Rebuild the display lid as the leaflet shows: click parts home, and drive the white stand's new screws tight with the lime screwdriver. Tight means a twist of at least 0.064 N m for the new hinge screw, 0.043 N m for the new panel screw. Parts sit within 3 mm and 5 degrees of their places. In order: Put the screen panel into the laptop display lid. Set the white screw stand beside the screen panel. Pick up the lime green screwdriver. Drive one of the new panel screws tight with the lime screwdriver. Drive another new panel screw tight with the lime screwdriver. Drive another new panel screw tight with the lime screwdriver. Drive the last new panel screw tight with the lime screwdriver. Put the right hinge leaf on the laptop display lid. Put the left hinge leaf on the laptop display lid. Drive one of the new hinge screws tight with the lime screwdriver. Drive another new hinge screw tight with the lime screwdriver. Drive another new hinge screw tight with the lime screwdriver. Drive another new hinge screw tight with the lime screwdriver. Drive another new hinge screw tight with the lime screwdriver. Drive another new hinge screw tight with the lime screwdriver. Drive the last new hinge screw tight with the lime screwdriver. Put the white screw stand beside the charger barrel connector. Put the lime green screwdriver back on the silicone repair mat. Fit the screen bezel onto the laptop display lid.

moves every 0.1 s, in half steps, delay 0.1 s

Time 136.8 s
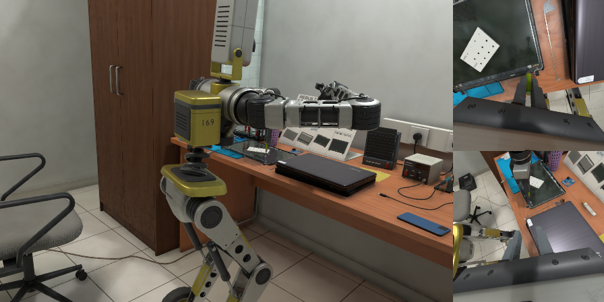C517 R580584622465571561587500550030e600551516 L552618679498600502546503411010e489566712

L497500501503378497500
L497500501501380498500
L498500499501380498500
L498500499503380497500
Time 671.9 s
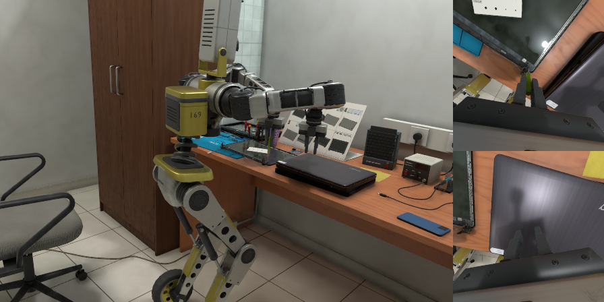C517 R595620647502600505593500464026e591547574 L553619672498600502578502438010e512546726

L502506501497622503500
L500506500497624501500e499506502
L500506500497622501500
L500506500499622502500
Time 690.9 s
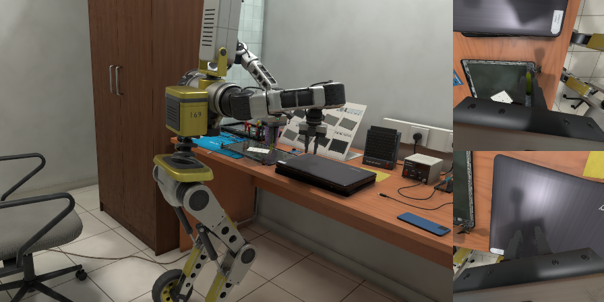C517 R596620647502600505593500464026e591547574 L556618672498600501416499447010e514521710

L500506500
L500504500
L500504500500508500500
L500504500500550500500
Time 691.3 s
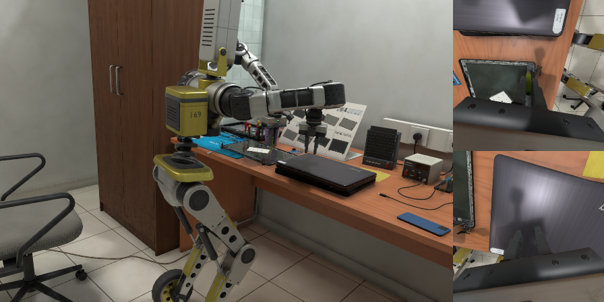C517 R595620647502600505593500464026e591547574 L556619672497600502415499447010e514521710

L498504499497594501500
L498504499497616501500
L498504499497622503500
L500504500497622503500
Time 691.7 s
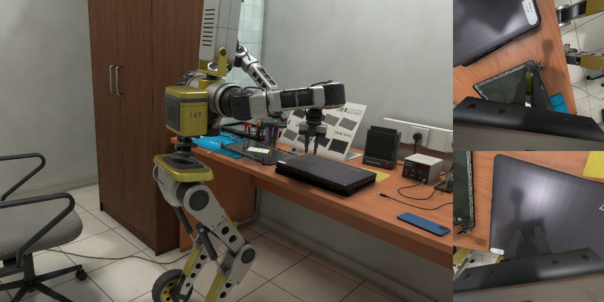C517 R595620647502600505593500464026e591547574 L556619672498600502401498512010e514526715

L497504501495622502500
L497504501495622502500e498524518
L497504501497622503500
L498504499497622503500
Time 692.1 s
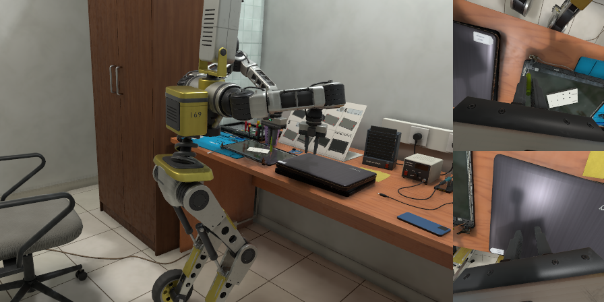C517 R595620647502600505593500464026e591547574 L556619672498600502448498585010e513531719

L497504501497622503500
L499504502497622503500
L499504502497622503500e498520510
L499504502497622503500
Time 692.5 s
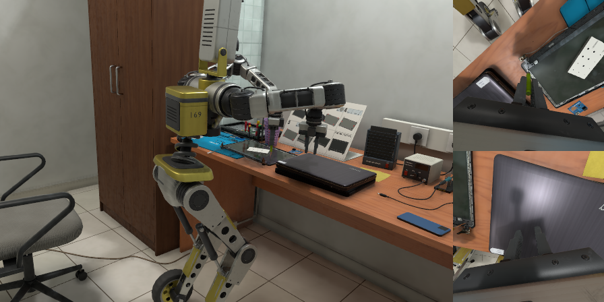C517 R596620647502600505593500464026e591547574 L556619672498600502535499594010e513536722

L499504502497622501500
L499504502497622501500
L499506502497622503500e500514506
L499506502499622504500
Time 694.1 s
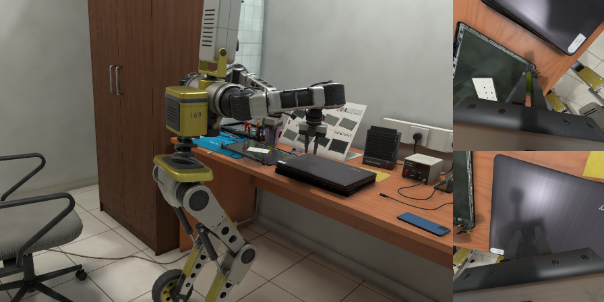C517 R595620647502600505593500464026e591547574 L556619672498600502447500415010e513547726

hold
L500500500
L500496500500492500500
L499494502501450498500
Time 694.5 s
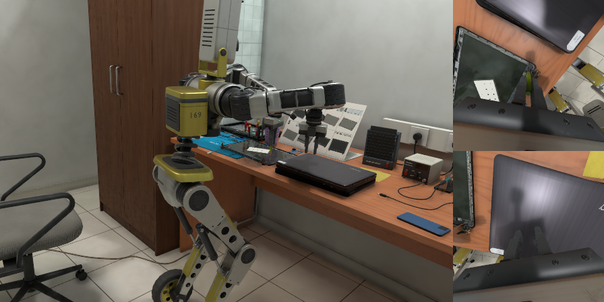C517 R596620647502600505593500464026e591547574 L556619672498600502448500415010e513547726

L499496502503406499500
L500500500503386499500e502486494
L500500500503380499500
L501498503503380497500
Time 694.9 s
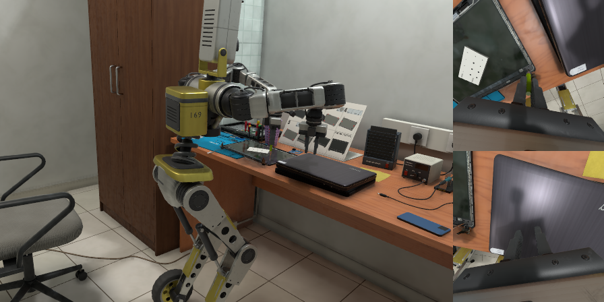C517 R596620647502600505593500464026e591547574 L556618672498600502523502403010e513544725

L499500502503380497500e499486497
L498500499501380498500
L500500500501380498500
L499500502503378497500e500484494
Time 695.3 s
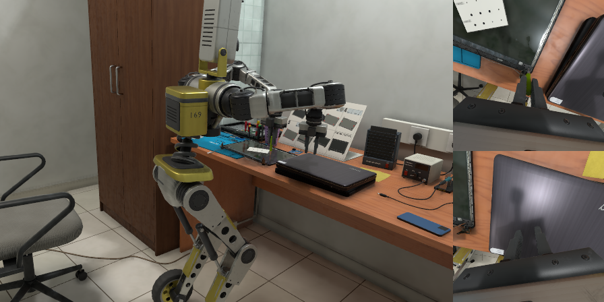C517 R596620647502600505593500464026e591547574 L556618673498600501590503457010e513542725

L500500500503378497500
L499500497503380499500
L498500499503380499500e501482492
L500500500503380497500
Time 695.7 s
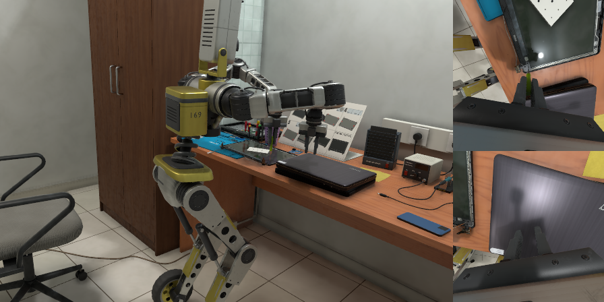C517 R596620647502600505593500464026e591547574 L556618673498600502589501545010e513538723

L501498498503380497500
L499500497503380499500e502480488
L500500500503380499500
L500500500503380497500
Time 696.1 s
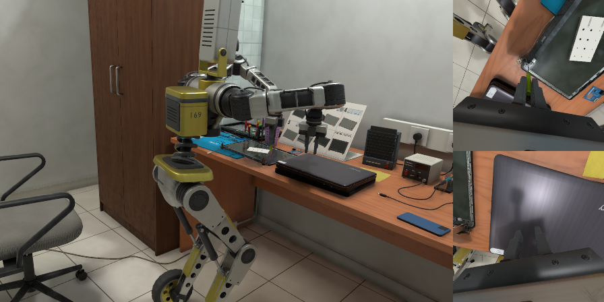C517 R596620647502600505593500464026e591547574 L556618672498600502521499598010e513534721

L500500500503378497500
L501500498503378499500e502474484
L500500500503380499500
L502500501503380497500
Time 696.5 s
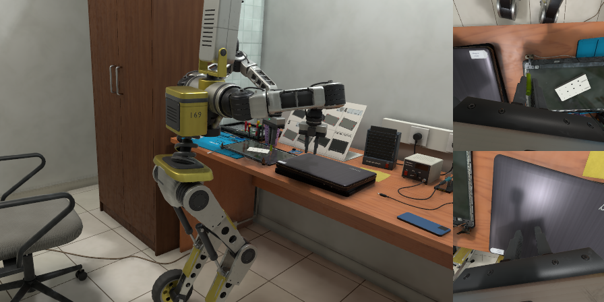C517 R596620647502600505593500464026e591547574 L556618672498600502436497577010e513529717

L500500500503380497500
L501500498503380499500e501470475
L501500498503380499500
L502500501503380497500
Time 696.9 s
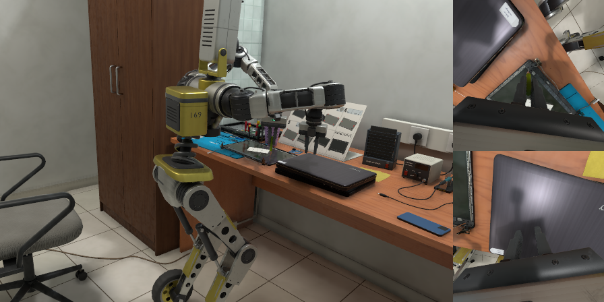C517 R596620647502600505593500464026e591547574 L556618672498600502400498498010e514523712

L501500503503388497500
L500504500501428498500
L500506500
L500506500
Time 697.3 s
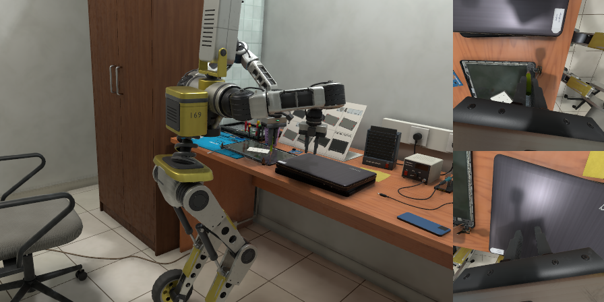C517 R596620647502600505593500464026e591547574 L556619672498600502415499447010e514519708

L500504500499508502500
L500504500499550502500
L498504499497596501500
L498504499497618501500
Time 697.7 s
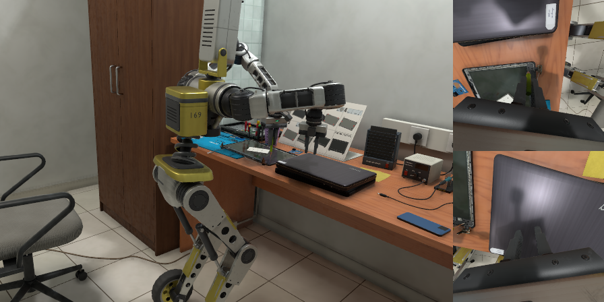C517 R596620647502600505593500464026e591547574 L556619672498600502402498479010e514522711

L497504501497622503500
L499504502497624503500
L497504501497624503500
L497504501497622503500
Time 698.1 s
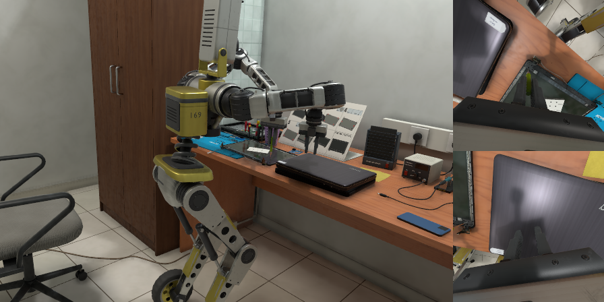C517 R595620647502600505593500464026e591547574 L556619672498600502423497563010e514528717

L497504501497622503500e500524517
L499504502497624503500
L499504502497624503500
L499504502497622503500
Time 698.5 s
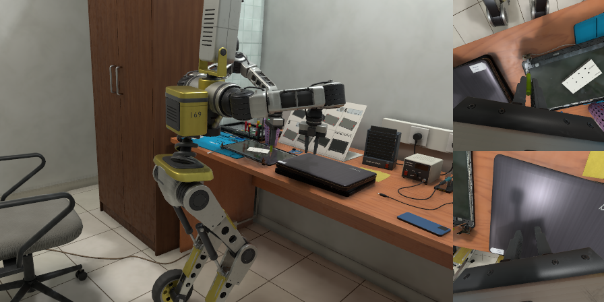C517 R596620647502600505593500464026e591547574 L556619672498600502502498600010e513533720

L499504502497622503500e498520510
L499504502497624501500
L499504502497624501500
L499504502497624503500
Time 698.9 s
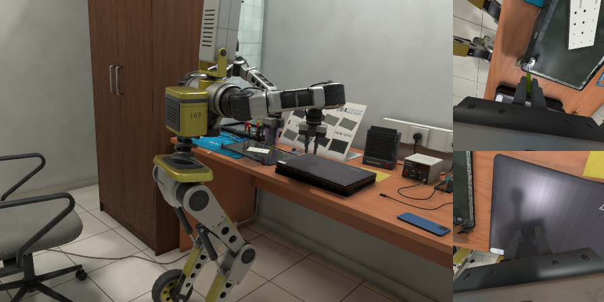C517 R595620647502600505593500464026e591547574 L556619672498600502579500561010e513537722

L499504502497622503500e499516508
L499504502497622503500
L499504502497624501500
L499506502499624502500
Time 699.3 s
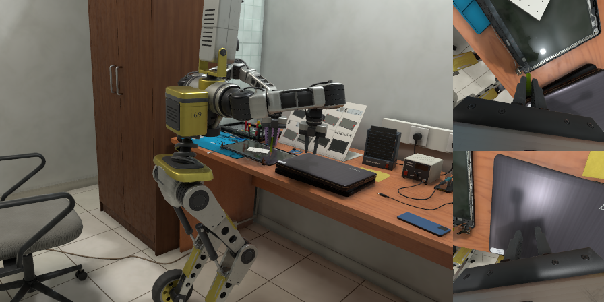C517 R596620647502600505593500464026e591547574 L556619673498600501597502476010e513541724

L500504500499622504500
L502504501499622504500e501512503
L501504503497624503500
L499504502497624503500
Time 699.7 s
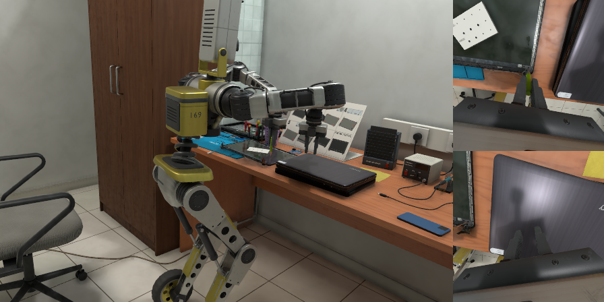C517 R595620647502600505593500464026e591547574 L556619672498600502541502409010e513544725

L500506500497622501500e501514503
L500506500497622501500
L500504500497614501500
L500504500497574501500
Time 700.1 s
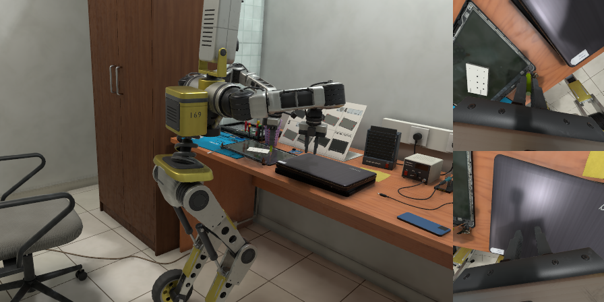C517 R596620647502600505593500464026e591547574 L556619672498600502457501410010e513546726

hold
L500504500500506500500
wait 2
L500500500
L500496500500494500500
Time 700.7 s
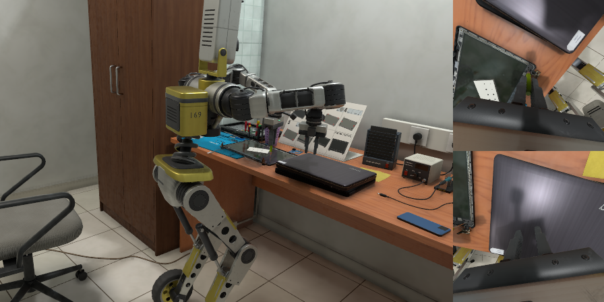C517 R595620647502600505593500464026e591547574 L556619672498600502446500416010e513547726

L501494503500452500500e499486497
L501496503503406499500
L500500500503384497500
L500500500503380497500
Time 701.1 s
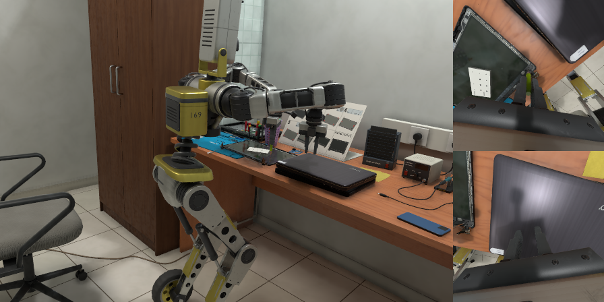C517 R596620647502600505593500464026e591547574 L556618672498600502490502401010e513544725

L499500502503380499500
L499500502501380498500e499484496
L500500500501380496500
L500498500503380497500
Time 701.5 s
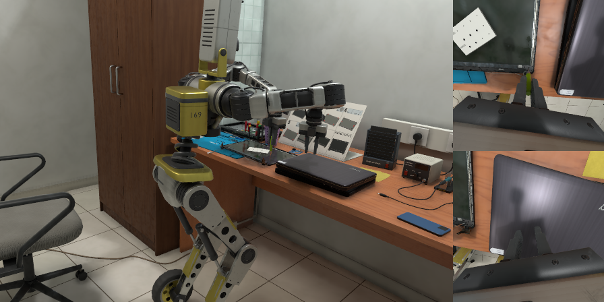C517 R596620647502600505593500464026e591547574 L556618673498600502571502430010e513541724

L498500499503378499500
L498500499503378499500e500482494
L498500499503380499500
L500500500503380497500
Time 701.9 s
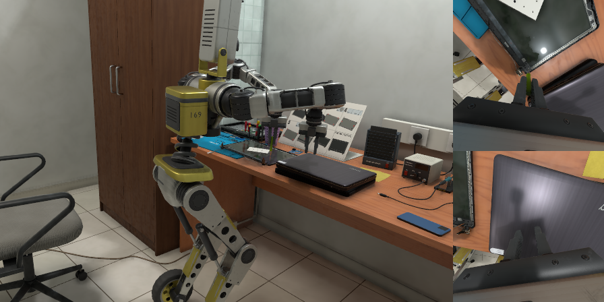C517 R596620647502600505593500464026e591547574 L556618673498600502599502513010e513538723

L500500500503380497500
L498500499503380497500e500478489
L501500498503380499500
L501500498503378499500
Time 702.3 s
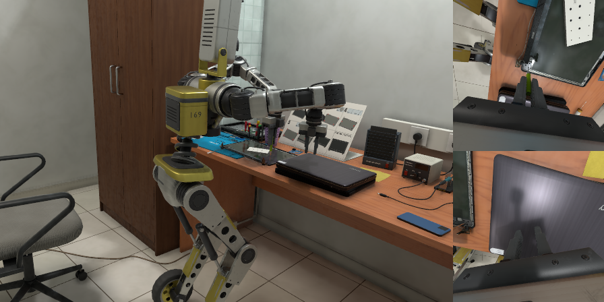C517 R596620647502600505593500464026e591547574 L555618673498600502552499585010e513534721

L500500500503378497500e501476485
L500500500503380497500
L500498500503380499500
L501500498503380499500
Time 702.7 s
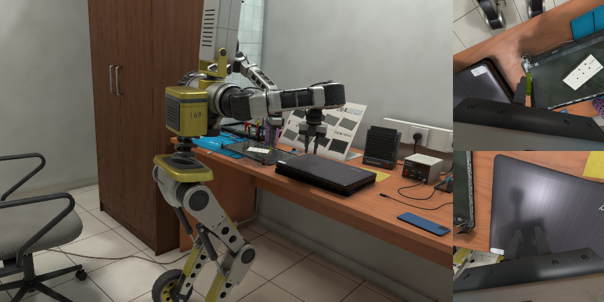C517 R595620647502600505593500464026e591547574 L556618672498600502465498594010e513530718

L500500500503380497500e502470477
L502500501503380497500
L502498501503380499500
L500500500503380499500
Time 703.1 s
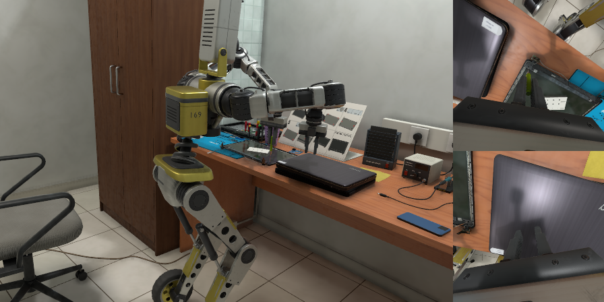C517 R596620647502600505593500464026e591547574 L556618672498600502405497531010e514524713

L500500500503380497500
L500502500503388497500
L500504500501428498500
L500506500
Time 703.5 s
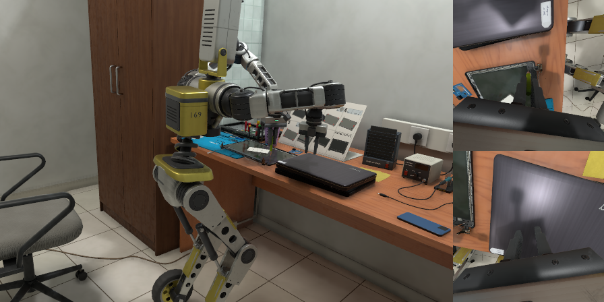C517 R596620647502600505593500464026e591547574 L556619672498600502413499451010e514519708

L500506500500496500500
L500504500499508502500
L500504500499550502500
L498504499497596501500
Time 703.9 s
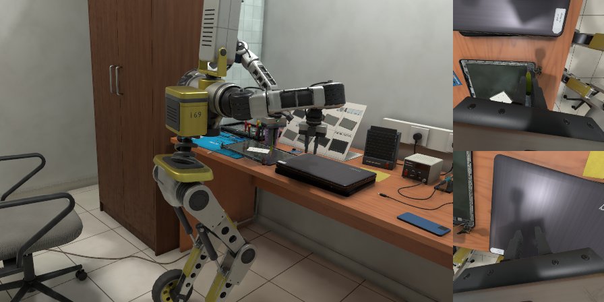C517 R596620647502600505593500464026e591547574 L556619672498600502412499452010e514520709

L498504499497618503500
L498504499497622503500e499528525
L497504501497622503500
L497504501497624503500
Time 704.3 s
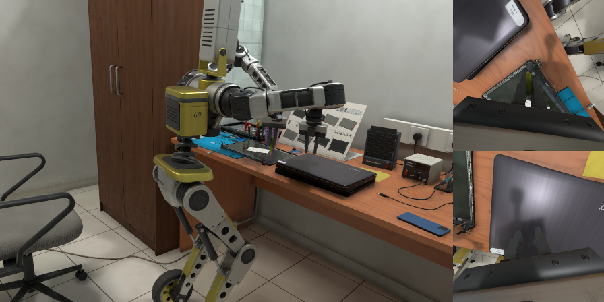C517 R596620647502600505593500464026e591547574 L556619672498600502406497534010e514526714

L497506501497624503500
L497504501497624503500
L499504502497622503500
L499504502497622503500e499522515
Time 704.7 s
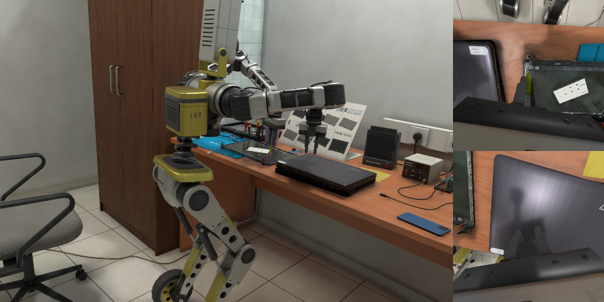C517 R596620647502600505593500464026e591547574 L556619672498600502469498595010e513532719

L499504502497624503500
L499504502497624503500
L499504502497622503500
L499504502497622503500e498518510
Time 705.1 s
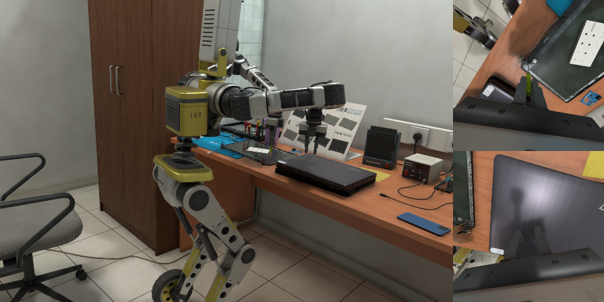C517 R596620647502600505593500464026e591547574 L556619672498600502555500584010e513536722

L499504502497624503500
L499504502497624503500
L499504502497622501500
L499504502497622501500e500516506
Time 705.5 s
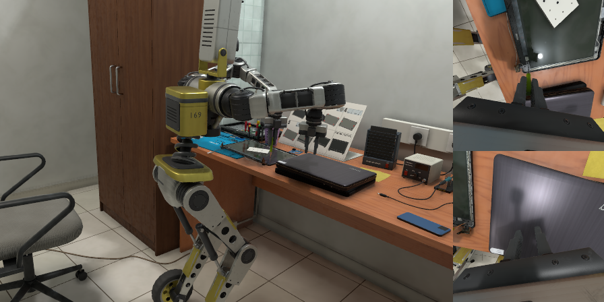C517 R596620647502600505593500464026e591547574 L556619672498600502600502509010e513540724

L499504502497624503500
L502504501499624504500
L500504500499622504500e501514504
L499504502497622503500
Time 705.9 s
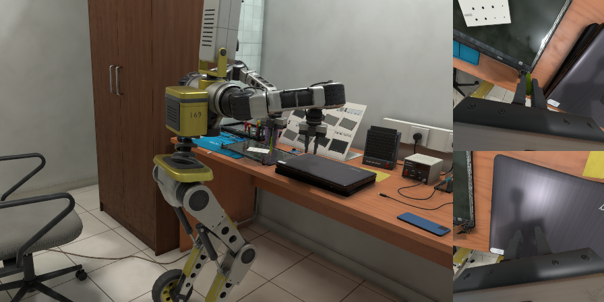C517 R596620647502600505593500464026e591547574 L556619672498600502569503428010e513543724

L499504502497622503500
L500506500497624501500e501514503
L500506500497624501500
L500504500497614503500
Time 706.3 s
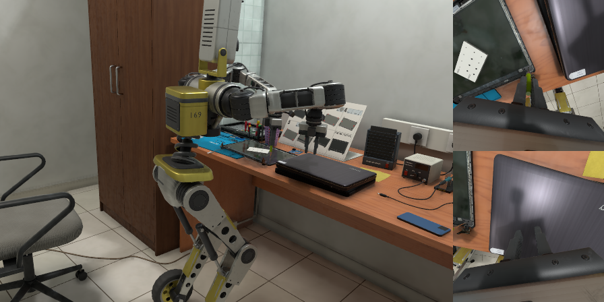C517 R595620647502600505593500464026e591547574 L556619672498600502486502401010e513545725

L500504500497572501500
L500504500500528500500
hold
hold
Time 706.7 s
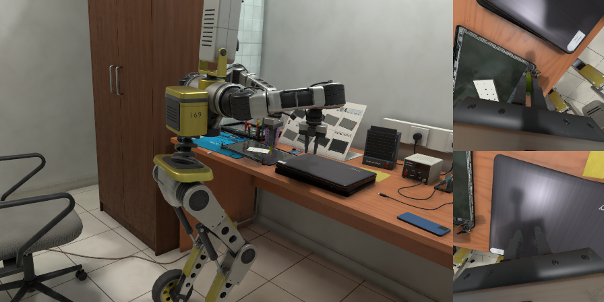C517 R595620647502600505593500464026e591547574 L556619672498600502446501416010e513546725

hold
L499500502
L499496502500494500500
L502496501500452500500e498488499
L502496501501406498500
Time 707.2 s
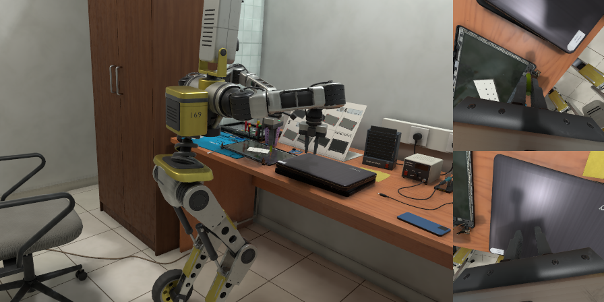C517 R596620647502600505593500464026e591547574 L556619672498600502452500413010e513545725

L500498500503384497500
L499500502503380499500
L499500502503380499500e499484496
L499500502503380499500
